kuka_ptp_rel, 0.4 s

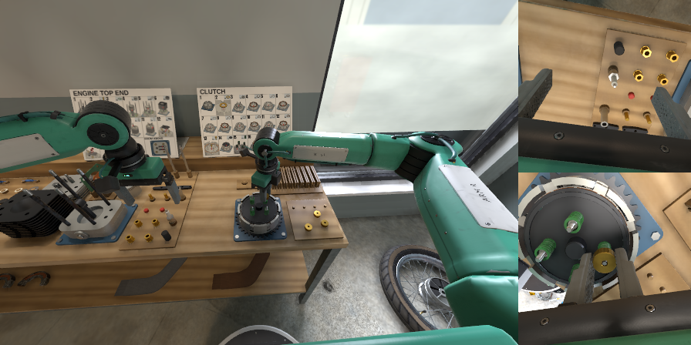R joints 91 27 -92 103 -90 88 19, 546 -56 92, -1 0 -100, 84 -54 0, 23. L joints 112 58 -98 125 105 -92 65, 452 250 201, 1 0 -100, 2 100 0, 110. Torso joints 557. Base. Camera 139 -5 549, 76 -5 -65, -7 -100 0

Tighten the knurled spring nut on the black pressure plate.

R: PTP_REL {A1 0.95, A2 -0.02, A3 -0.11, A4 0.13, A5 0.91, A6 0.16, A7 48.45}
R: GRIP(9.5)
L: PTP_REL {A1 0.57, A2 -0.07, A3 0.36, A4 -0.26, A5 0.73, A6 -0.55, A7 -0.09}
SET_torso({t1 -6.2})
